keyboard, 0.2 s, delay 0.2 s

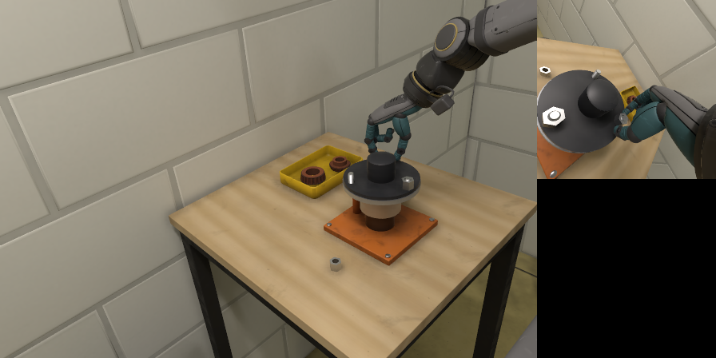R 165 379 677, 1 100 -2, -87 2 49, 11, tips 11 23 104, 13 57 105, 6 37 58. Base. Camera 504, -6 51 86, 99 12 0

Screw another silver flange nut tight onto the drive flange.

> a1 q24 z2 middle -1 0 1
